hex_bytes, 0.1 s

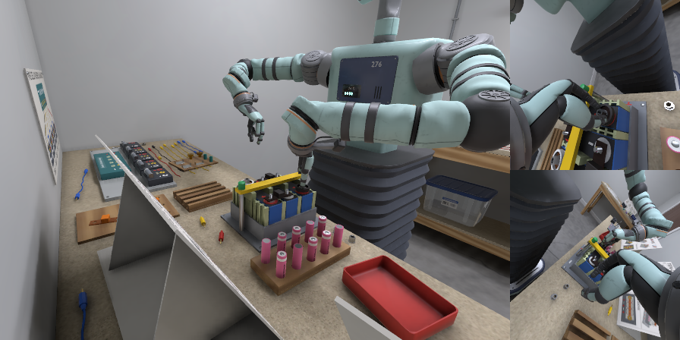R 4 191 817, 0 100 0, 57 0 -82, 14, tips 12 21 104, 13 58 105, 5 37 63. L 131 251 614, 0 100 0, -18 0 -98, 6, tips 12 -26 105, 13 -54 106, 5 -36 61. Base. Camera 378, 1 34 94, 100 -2 0

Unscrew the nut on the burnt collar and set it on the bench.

7FD7F9802800800800D2680080080080080080080080080080080080080A7E1881FAE7F981F7FB800827802800800800800800800
